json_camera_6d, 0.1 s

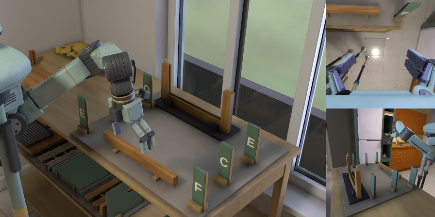R -88 97 1280, 12 84 53, 70 31 -64, 120. Base. Camera 1036, 1 -85 -52
{"arm": {"position": [-0.088, 0.097, 1.280], "rotation": [0.700, -0.454, 0.552, 0.704, 0.306, -0.641], "gripper": 0.120}, "base": [0.000, 0.000, 0.000]}

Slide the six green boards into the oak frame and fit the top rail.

{"arm": {"position": [-0.088, 0.097, 1.280], "rotation": [0.700, -0.454, 0.552, 0.704, 0.306, -0.641], "gripper": 0.120}, "base": [0.009, -0.008, -0.020]}
